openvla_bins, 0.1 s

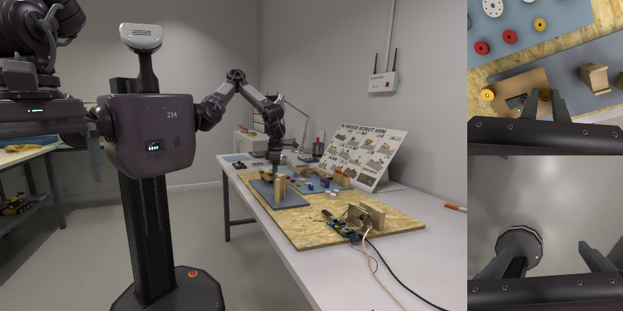R -272 41 340, 3 97 23, -73 18 -66, 110. L 190 92 1050, 3 97 24, -20 24 -95, 21. Base. Camera 410, -3 -97 -23

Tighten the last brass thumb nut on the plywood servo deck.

128 128 128 128 128 128 255 128 128 128 130 167 137 0 128 128 128
